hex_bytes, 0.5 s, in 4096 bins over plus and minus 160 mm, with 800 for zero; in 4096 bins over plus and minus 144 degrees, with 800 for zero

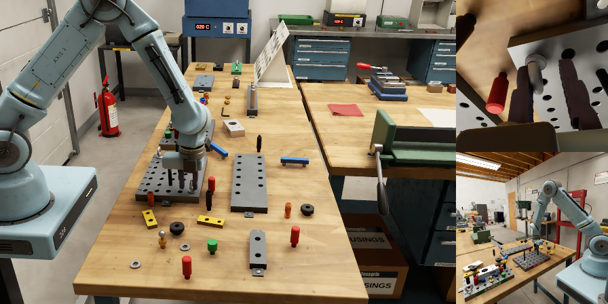R -84 565 919, 0 100 0, -100 0 10, 25. Base. Camera 600, 1 45 89, 100 -2 0

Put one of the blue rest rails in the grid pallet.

7EC7F06008027F87EFA82800800800
